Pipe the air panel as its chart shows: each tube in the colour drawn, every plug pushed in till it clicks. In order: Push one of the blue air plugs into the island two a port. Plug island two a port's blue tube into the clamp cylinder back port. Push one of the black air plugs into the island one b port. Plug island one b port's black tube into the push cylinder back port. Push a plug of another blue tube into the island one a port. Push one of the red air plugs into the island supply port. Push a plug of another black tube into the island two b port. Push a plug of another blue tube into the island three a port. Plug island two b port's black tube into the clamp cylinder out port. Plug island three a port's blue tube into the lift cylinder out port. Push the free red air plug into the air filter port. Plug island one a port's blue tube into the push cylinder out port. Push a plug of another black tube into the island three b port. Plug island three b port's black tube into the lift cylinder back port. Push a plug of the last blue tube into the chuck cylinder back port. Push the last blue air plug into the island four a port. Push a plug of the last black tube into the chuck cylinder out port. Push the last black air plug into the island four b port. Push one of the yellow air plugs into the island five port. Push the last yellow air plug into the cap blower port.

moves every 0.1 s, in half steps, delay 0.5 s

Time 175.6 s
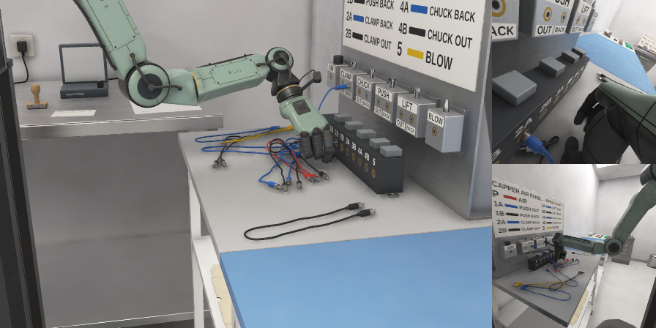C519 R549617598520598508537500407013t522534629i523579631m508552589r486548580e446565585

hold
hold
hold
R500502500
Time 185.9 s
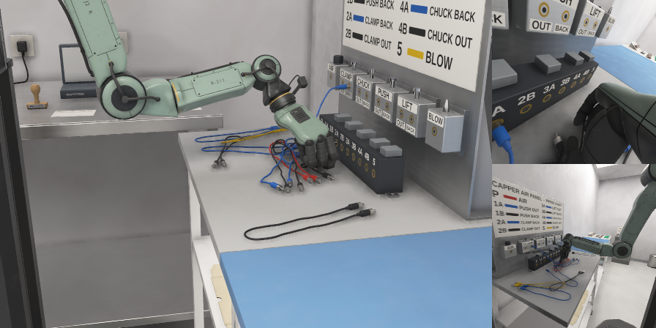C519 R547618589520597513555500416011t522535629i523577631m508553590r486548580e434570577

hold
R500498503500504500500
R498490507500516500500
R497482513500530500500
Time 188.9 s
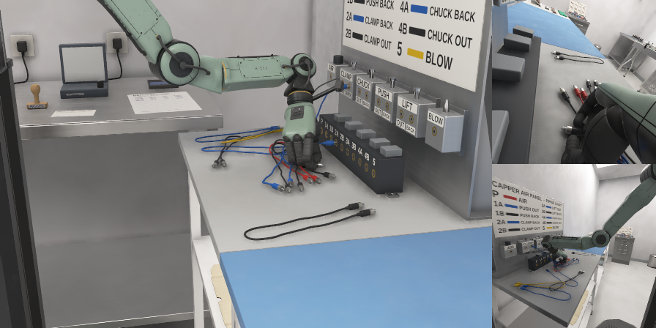C519 R546622597523597492467500406007t522537628i524575630m508553590r486548580e462555595

Rt500502499i501497498m500500498r500500498
Rt500506498i501494497m500499496r500500496
Ri501493497
R500502500t500506498m500500496r500500496
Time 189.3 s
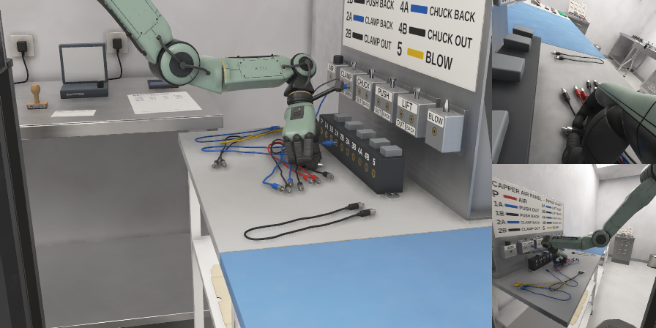C519 R546622597523597492467500406002t523540628i524570631m508553590r486548580e462555595

Rm500500496r500500497
Rm500500496r500500497
Rm500500496r500501497
Rm500500496r500501497
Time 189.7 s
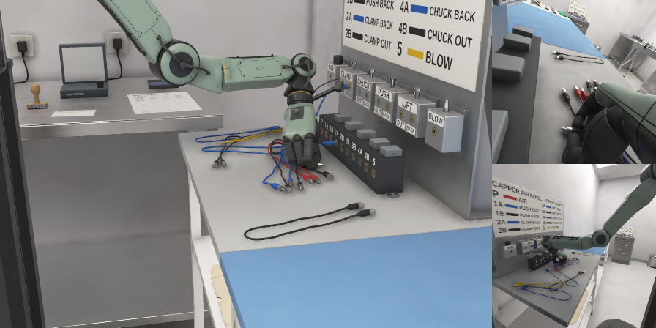C519 R546622597523597492467500406001t523541628i525568630m508553588r486548578e462555595

R500500500
R498488501498498501500t501512495i502488494m500501497r500501497
R497468503496494501500t503520490i504481489
R495446509491484502500t502517492i503484491m500501498r500501498
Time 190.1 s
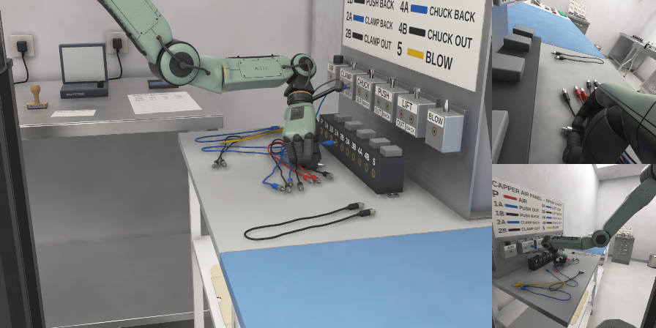C519 R546622597523597492467500406000t522541628i525568630m508552583r486549574e462555595

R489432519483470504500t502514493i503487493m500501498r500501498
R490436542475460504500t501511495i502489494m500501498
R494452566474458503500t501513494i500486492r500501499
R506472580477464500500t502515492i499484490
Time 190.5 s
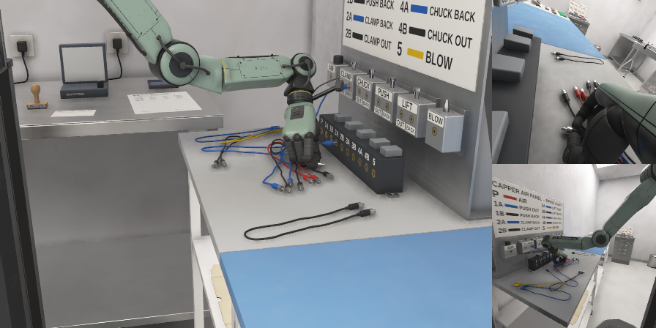C519 R545621597523597492467499406000t522542628i525567630m508553579r486550570e462555595

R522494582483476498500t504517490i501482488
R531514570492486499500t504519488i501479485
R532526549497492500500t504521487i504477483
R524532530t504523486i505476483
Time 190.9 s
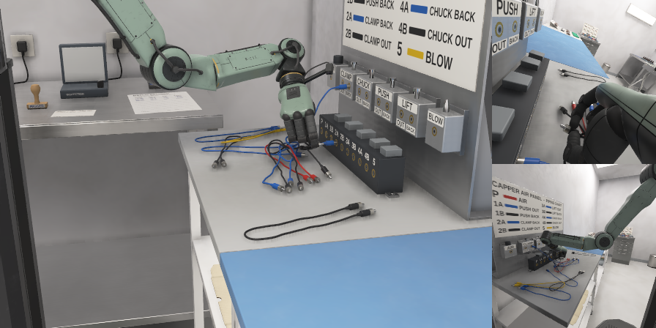C519 R544608601523596485488488402000t522543628i529567632m508554576r486551568e456558597

R514534514
R507526505
Rt504521488i505478485
R500502500t503517490i504481488m500500499r500501499
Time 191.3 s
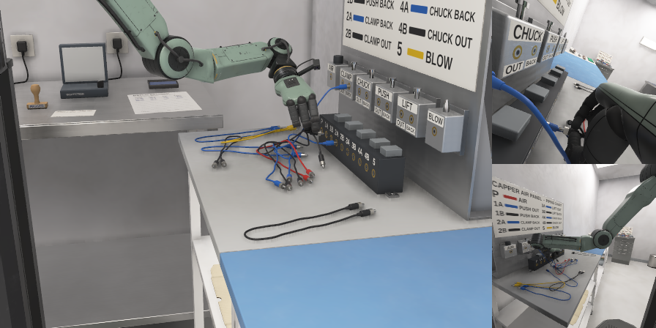C519 R547606618526594477507475404000t522543629i525568632m508554576r486552567e459553607

Rt502513493i503485491m500500498r500501498
Rt502512494i503487492m500500499r500501499
hold
Rm500500501r500499501
